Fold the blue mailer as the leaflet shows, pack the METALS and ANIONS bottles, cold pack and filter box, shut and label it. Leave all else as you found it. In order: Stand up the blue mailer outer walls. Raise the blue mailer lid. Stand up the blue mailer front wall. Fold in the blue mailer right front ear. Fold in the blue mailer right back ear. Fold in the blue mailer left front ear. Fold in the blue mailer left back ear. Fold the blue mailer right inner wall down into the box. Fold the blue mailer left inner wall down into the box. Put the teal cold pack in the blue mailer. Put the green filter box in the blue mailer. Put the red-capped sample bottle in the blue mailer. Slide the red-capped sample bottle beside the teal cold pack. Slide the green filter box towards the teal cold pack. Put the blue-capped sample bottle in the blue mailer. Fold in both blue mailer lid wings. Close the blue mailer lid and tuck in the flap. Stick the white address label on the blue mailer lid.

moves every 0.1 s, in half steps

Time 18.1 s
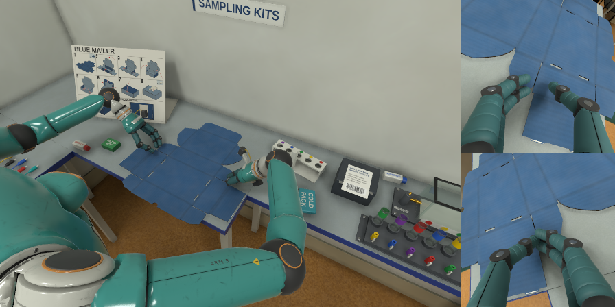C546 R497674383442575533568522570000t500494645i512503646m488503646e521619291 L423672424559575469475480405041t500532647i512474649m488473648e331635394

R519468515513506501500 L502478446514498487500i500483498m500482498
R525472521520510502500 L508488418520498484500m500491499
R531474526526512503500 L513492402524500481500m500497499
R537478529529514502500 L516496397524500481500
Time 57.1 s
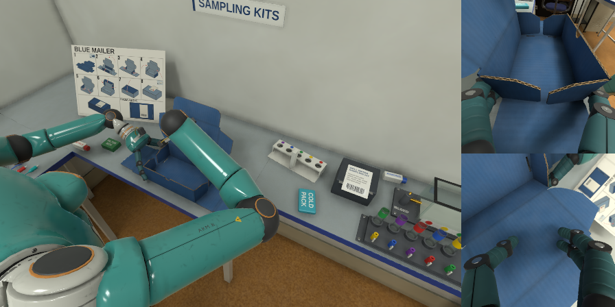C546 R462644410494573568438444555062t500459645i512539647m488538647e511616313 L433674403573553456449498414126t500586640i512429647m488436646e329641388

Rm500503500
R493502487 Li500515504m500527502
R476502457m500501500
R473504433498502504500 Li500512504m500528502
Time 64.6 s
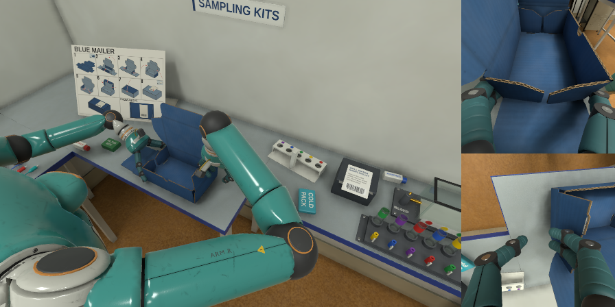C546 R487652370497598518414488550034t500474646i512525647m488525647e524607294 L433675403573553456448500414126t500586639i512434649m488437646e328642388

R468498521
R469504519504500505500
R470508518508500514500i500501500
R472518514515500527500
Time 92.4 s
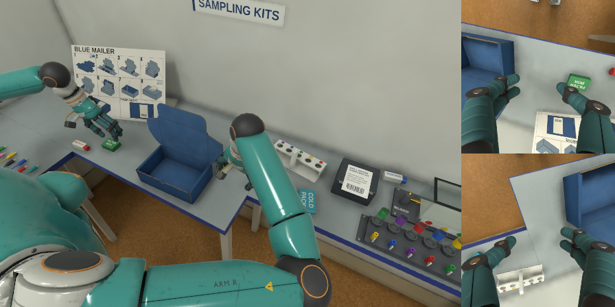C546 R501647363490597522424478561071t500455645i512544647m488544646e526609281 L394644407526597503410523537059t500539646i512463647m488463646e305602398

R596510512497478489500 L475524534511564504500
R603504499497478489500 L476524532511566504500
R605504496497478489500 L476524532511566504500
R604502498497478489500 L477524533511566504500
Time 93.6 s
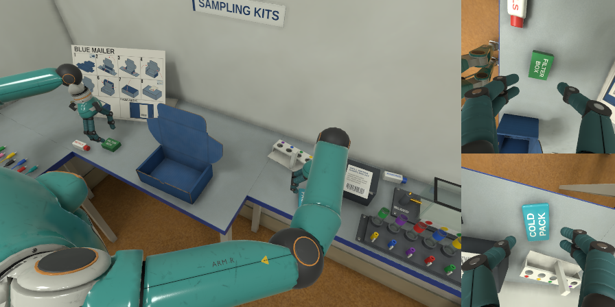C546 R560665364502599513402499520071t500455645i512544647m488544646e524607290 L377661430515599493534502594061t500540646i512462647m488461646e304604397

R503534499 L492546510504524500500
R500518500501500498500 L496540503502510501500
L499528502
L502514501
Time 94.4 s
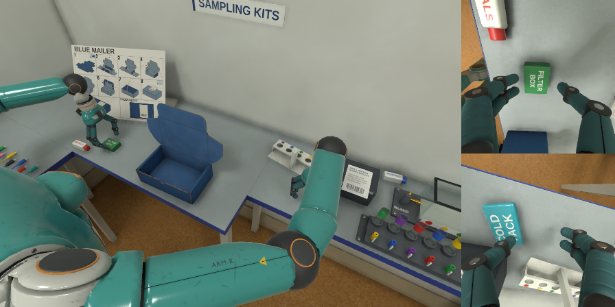C546 R560670364503599514402500520071t500455645i512544647m488544646e524609290 L376670431513599493544500590061t500540646i512462647m488461646e305608396

R535494487
R551494482500498500500
R562496479
R547502485500498500500
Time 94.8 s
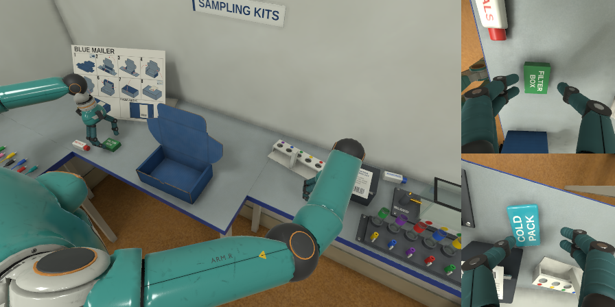C546 R569669361502599514402500519071t500455645i512544647m488544646e523607294 L376670431513599493544500590061t500540646i512462647m488461646e305608396

R522510494
R506508497
hold
hold
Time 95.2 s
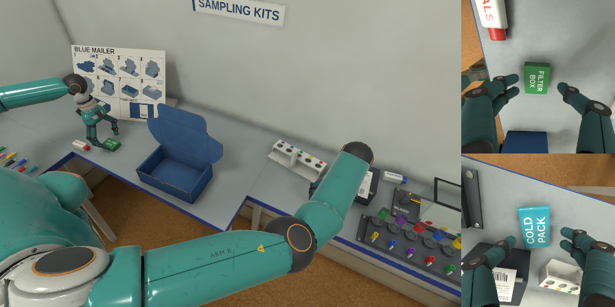C546 R574670359502599514402500519071t500455645i512544647m488544646e523607296 L376670431513599493544500590061t500540646i512462647m488461646e305608396

hold
hold
R500504500 L501502498500502500500
R502506501 L503504495
R502510501 L504506493500502500500
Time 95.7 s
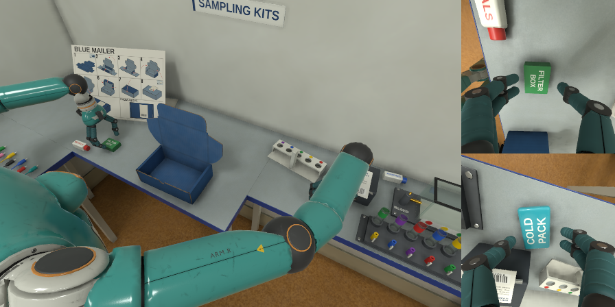C546 R574671359502599514402500519071t500455645i512544647m488544646e523607296 L377671431513599493545500589061t500540646i512462647m488461646e305608396

R500510500 L503506495500502500500
R500510500 L502508496500502500500
R502510501 L501508498
R502510501 L500510500
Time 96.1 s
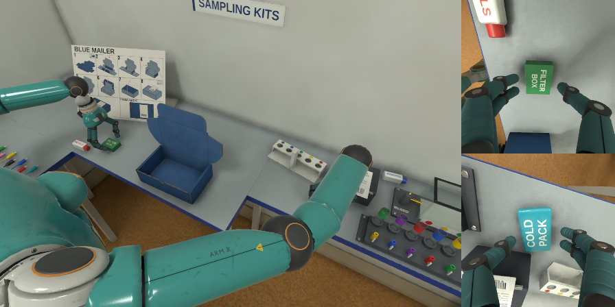C546 R574673359502599514402500519071t500455645i512544647m488544646e522608297 L377672430513599493546500589061t500540646i512462647m488461646e305609396

R500510500 L499512502
R501510498 L500512500
R501510498 L500510500
R502512501 L502510501
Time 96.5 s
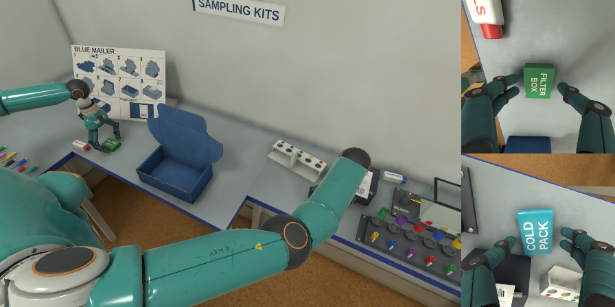C546 R574675359502599514402500519071t500455645i512544647m488544646e522609298 L377674430513599493546500589061t500540646i512462647m488461646e305610396

R502512501 L502510501
R500510500 L500510500
R501510498 L500510500
R500498500 L500500500
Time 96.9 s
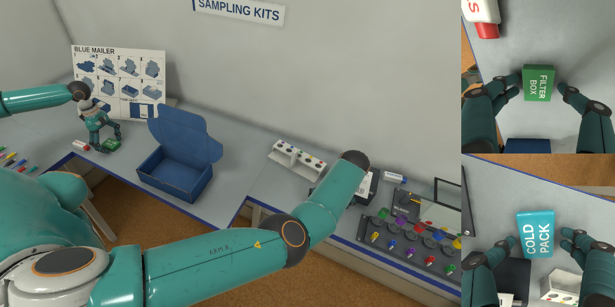C546 R575677359502599514402500519071t500455645i512544646m488544646e521609299 L377676430513599493546500589062t500540646i512461646m488461646e306611396

hold
hold
hold
hold
hold
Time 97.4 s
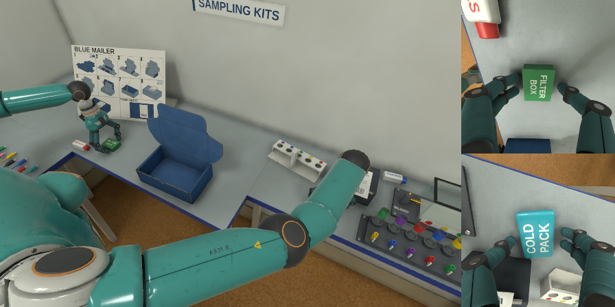C546 R574677359502599514402500519071t500455645i512544647m488544646e521609298 L377676430513599493546500589062t500540646i512461646m488461646e306611396

Rt500504500i500496500m500496500
Rt500505500i500495500m500495500
Rt500505500i500495500m500495500
Rt500505500i500495500m500495500
Rt500505500i500495500m500495500
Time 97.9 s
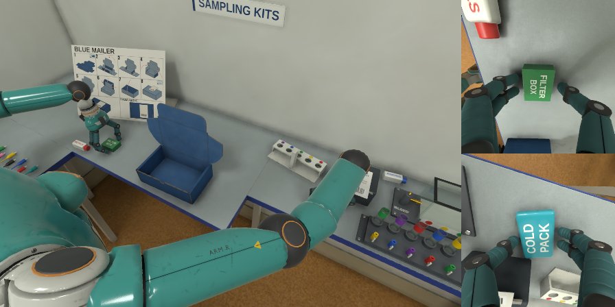C546 R575677359502599514402500519062t500460645i512539647m488539646e521609298 L377676430513599493546500589062t500540646i512461646m488461646e306611396

Rt500505500i500495500m500495500 Li500499501
Rt500505500i500495500m500495500
Rt500505500i500495500m500495500
Rt500501500i500499500m500499500 Li500499500
Rt500505499i500497499m500497499
Rt500509498i500494499m500494499
Rt500511498i500493499m500493499
Rt500510498i500493499m500493499 L498500499
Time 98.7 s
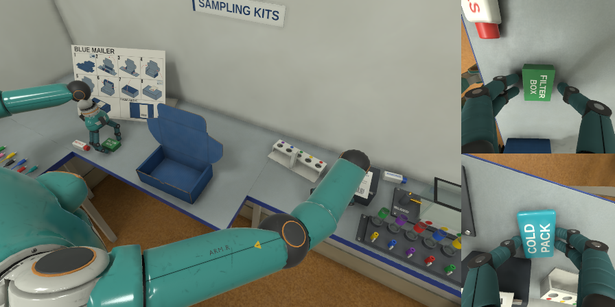C546 R575677359502599514402500519051t500466645i512534646m488534646e521609298 L377676430513599493546500589062t500540646i512461647m488461646e306611396

R500494500t500510498i500492499m500492499 L498492499
R500486500 L500482500500498500500
R500470500 L502472501500490500500
R498454499 L501470498499478502500i500500499
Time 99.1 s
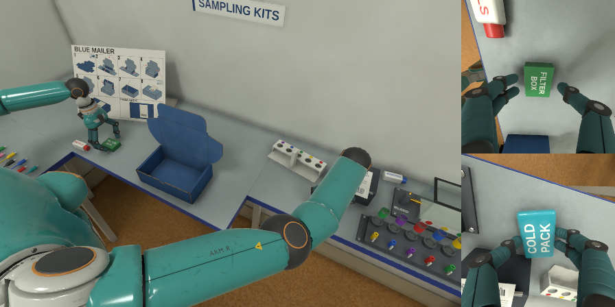C546 R574674359502599514402500519050t500466645i512533646m488534646e522608297 L377673430513599494543500590062t500540646i512461647m488461646e305609396

R494436499 L498480499498458504500
R486424501 L498490499497442505500
R466420504500502500500 L498496499495434504500
R444428506500504500500 L500496500498432504500
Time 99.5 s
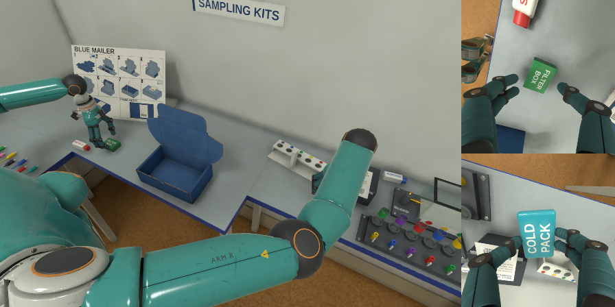C546 R572660360503599514402500519050t500466645i512533647m488534646e525603291 L377669430512599496511502599062t500540646i512461646m488461646e305608396

R426448505500506500500 L498498499497430505500
R416464508499506502500 L498496499495430504500
R406482510499506502500 L500496500497432505500i500500501
R398494511501506503500e503504479 L500496500497430505500
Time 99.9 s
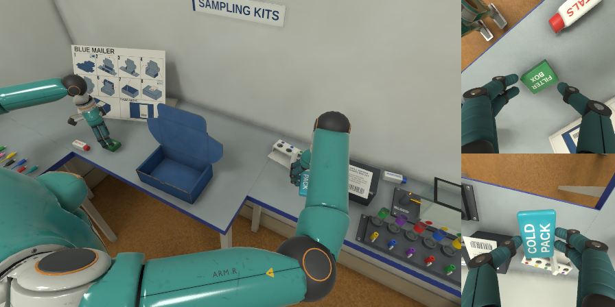C546 R552649362504599513403501524050t500466645i512533647m488534646e527602284 L376669430508600500453504588062t500540646i512461646m488461646e305609396

R397500510501506503500 L499496502497430505500
R396498511500506500500 L500496500495430504500
R396502511499506502500 L500498500495430504500
R398500511499506502500 L499498502497432505500
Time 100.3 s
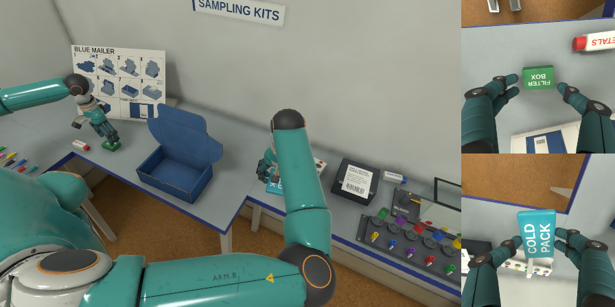C546 R529649364504599513404501528050t500466645i512533647m488534646e527605282 L376668430504600501415503552062t500540646i512461647m488461646e307611397

R398500511499506502500 L497500501497438505500
R396498511499506502500 L498506499497444505500
R398498511502506501500 L500510500498462504500
R399502509502506501500 L500512500499482502500
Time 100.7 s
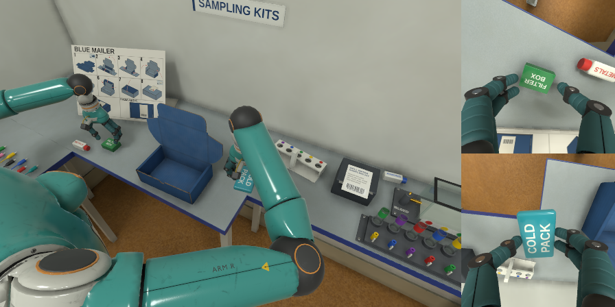C546 R507649366505599513406500533050t500466645i512533647m488534646e524608288 L376669430500600500401500515062t500540646i512461647m488461646e309613397

R400504507499506502500 L500510500500494500500
R401504510499506502500e484498550 L500504500
R405508519500506500500e480496557
R408512530500506500500e472496567
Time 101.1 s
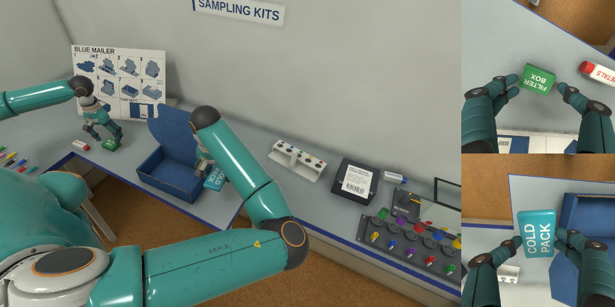C546 R485650369506599513407501537050t500466645i512533647m488534646e520610300 L376670430500600500401500512062t500540646i512461647m488461646e309613397

R408516539499506502500e467496573
R411516545501506503500e456502576
R413518546499506502500
R419514544500506500500
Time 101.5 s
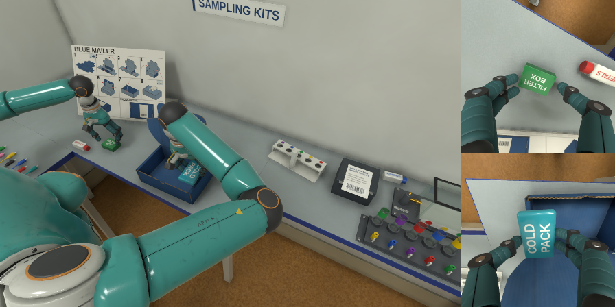C546 R465654378506599512409500542050t500466645i512533647m488534646e511611316 L376670430500600500401500512062t500540646i512461647m488461646e309614397

R435512535502506501500
R458508523
R478504511
R494500503500500500500
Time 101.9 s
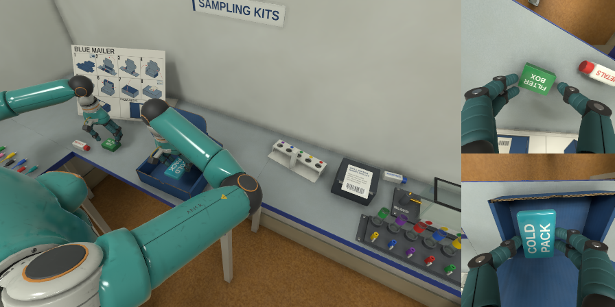C546 R455656383506599512410500544050t500466645i512533647m488534646e503612324 L376670430500600500401500512062t500540646i512461647m488461646e309614397

R500500500
hold
hold
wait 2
R503500499
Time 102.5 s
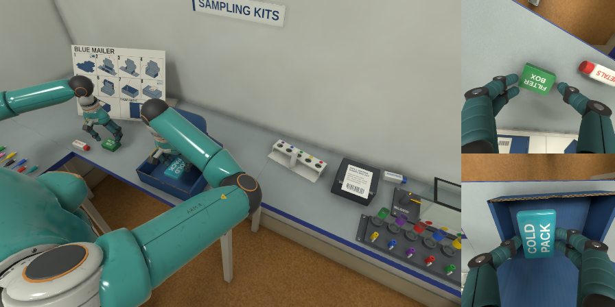C546 R455656383506599512410500544050t500466645i512533647m488534646e503612324 L376670430500600500401500512062t500540646i512461647m488461646e309614397

hold
hold
hold
R499510502 L500500500501512498500
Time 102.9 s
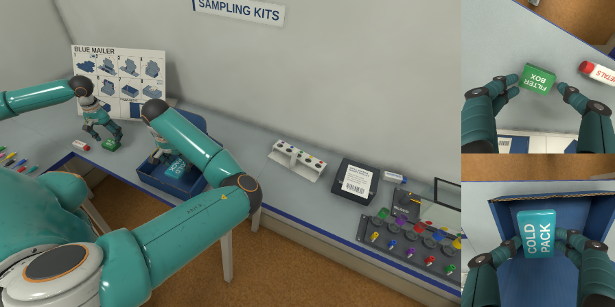C546 R455656383506599512410500544050t500466645i512533647m488534646e503612324 L376670430500600500401500512062t500540646i512461647m488461646e309614397

R501526503 L500498500501526498500
R502546505 L500498500502544496500
R504558509 L500496500503560495500
R505560507 L500496500503566495500
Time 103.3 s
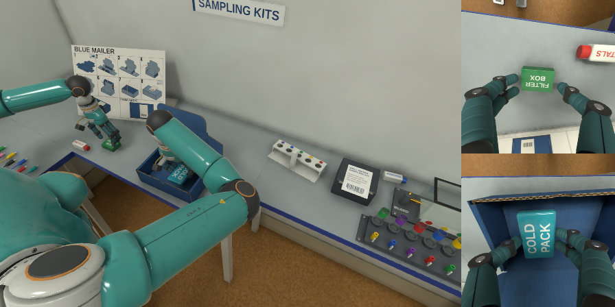C546 R456667385506599512410500544050t500466645i512533647m488534646e502617323 L376669430504600501412503548062t500540646i512461647m488461646e307612396

R505554507 L499496502503566495500
R502544505 L499496502505570496500
R500530504 L499496502505570496500
R501516503 L500496500503568495500
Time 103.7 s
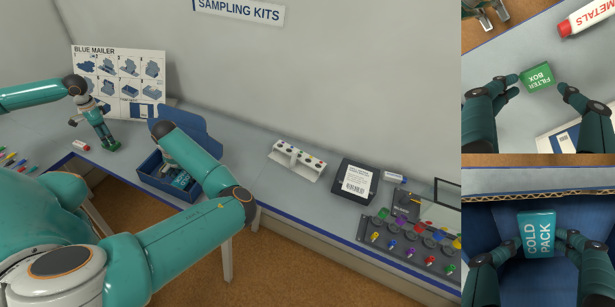C546 R456676386506599512410500544050t500466645i512533647m488534646e501621322 L376668430508600500448504586062t500540646i512461647m488461646e305610396

R502510501 L502496501503568495500
L501496503503568495500
L501496503503568495500
L499496502505570496500
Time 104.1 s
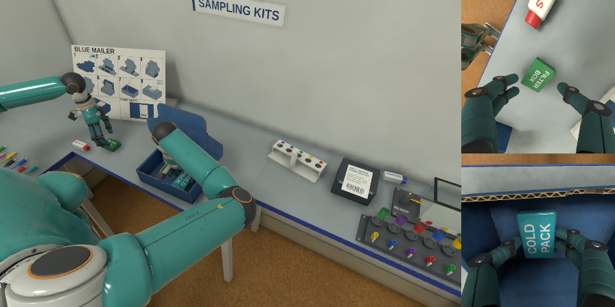C546 R456676386506599512410500544050t500466645i512533646m488534646e501621322 L376668431511599497491504600062t500540646i512461647m488461646e304608396

L500498500505568496500
L502502501502564496500
L502506501502554496500
L499510502502536496500
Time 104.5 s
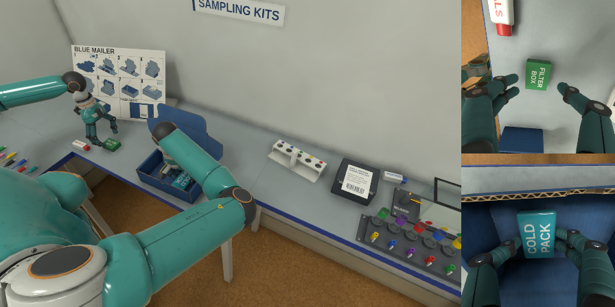C546 R456676386506599512410500544050t500466645i512533646m488534646e501621322 L377668431513599494541500591062t500540646i512461647m488461646e305608396

L499512502501518498500
L500508500500508500500
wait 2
Rt500508499i500494499m500494499
Rt500503500i500498500m500498500
Rt500499500i500501500m500501500
Rt500498500i500502500m500502500
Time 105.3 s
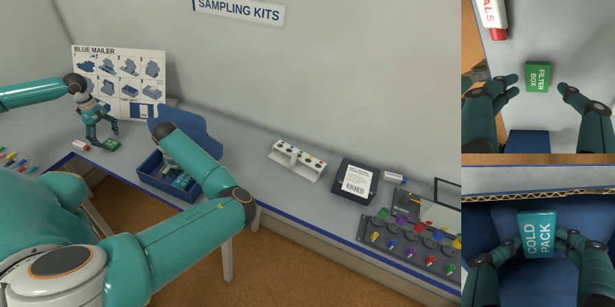C546 R456676386506599512410500544053t500465646i512535647m488535647e501621322 L377669431513599493546500589062t500540646i512461647m488461646e305608396

Rt500497500i500503500m500503500
Rt500497500i500503500m500503500
Rm500502500
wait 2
R500498500
R500496500
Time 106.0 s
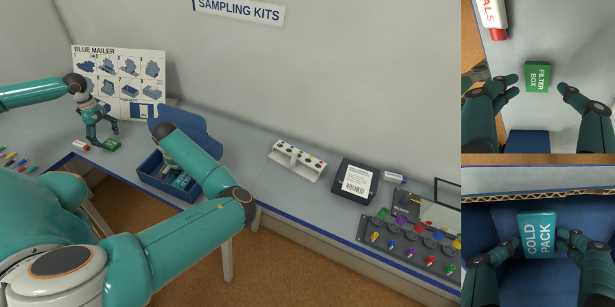C546 R456676386506599512410500544059t500461645i512537647m488537646e501621322 L377669431513599493546500589062t500540646i512461647m488461646e305608396

R500492500
R500484500
R499466497
R498446492
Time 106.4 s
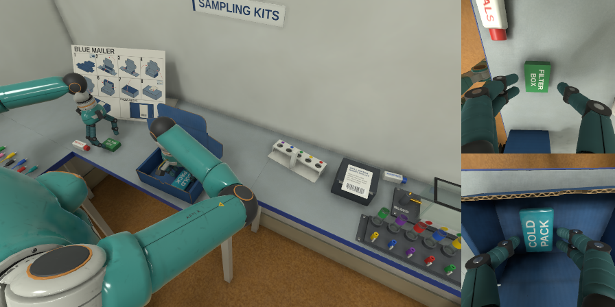C546 R456671386506599512410500544059t500461645i512537647m488537646e501620322 L377669431513599493546500589062t500540646i512461647m488461646e305608396

R497432489500502500500
R503426486
R524436472502506505500
R549448461504512509500
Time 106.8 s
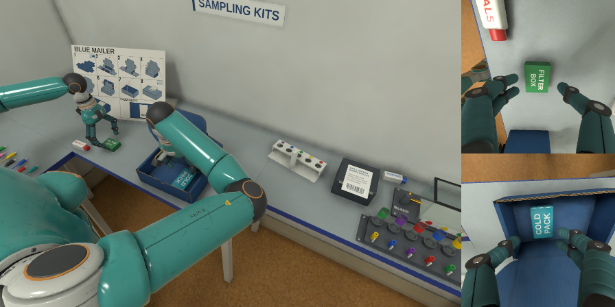C546 R458657382505599513411498546059t500461645i512538647m488537646e506613321 L376669431513599493546500589062t500540646i512461647m488461646e305608396

R569462449505516512500
R582468442506518515500
R585472441506520515500
R585472441506520515500
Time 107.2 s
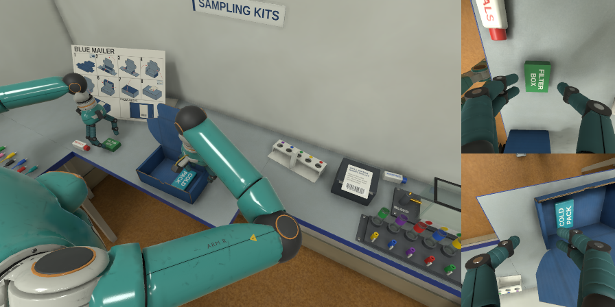C546 R477648368496598518421486559059t500461645i512538647m488537646e519611302 L377669431513599493546500589062t500540646i512461647m488461646e305608396

R585472441506518515500
R581472444507518513500
R562478457506514510500
R540488472503510506500
